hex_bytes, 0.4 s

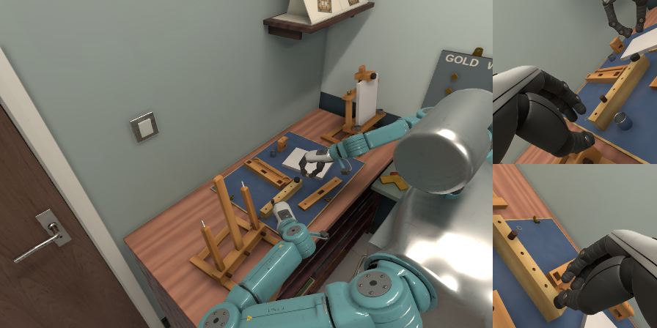R 196 755 836, -20 97 13, -89 -24 40, 8, tips 15 35 125, 24 58 125, 6 58 125. L 72 762 619, -6 90 42, 27 42 -86, 24, tips 15 -27 124, 24 -66 125, 7 -67 125. Base. Camera 1696, -4 64 77, 100 6 0

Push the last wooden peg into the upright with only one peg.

60A77A8C281980382EE9F8008008008008008008008008008E55F28F17377FB514BF9800800800800800800800800800800800800
